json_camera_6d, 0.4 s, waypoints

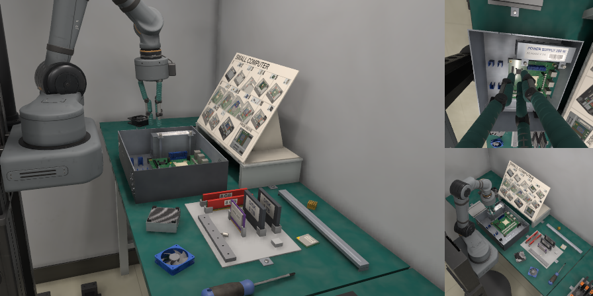R -212 -86 1177, 1 93 37, 35 -35 87, 16. Base. Camera 491, 5 -93 -35
{"arm": {"position": [-0.212, -0.086, 1.177], "rotation": [-0.938, -0.119, 0.326, 0.347, -0.347, 0.871], "gripper": 0.016}, "base": [0.000, 0.000, 0.000]}

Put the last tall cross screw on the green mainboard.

{"arm": {"position": [-0.146, -0.034, 1.072], "rotation": [-0.993, 0.014, 0.121, 0.107, -0.371, 0.922], "gripper": 0.016}, "base": [0.000, 0.001, 0.000]}
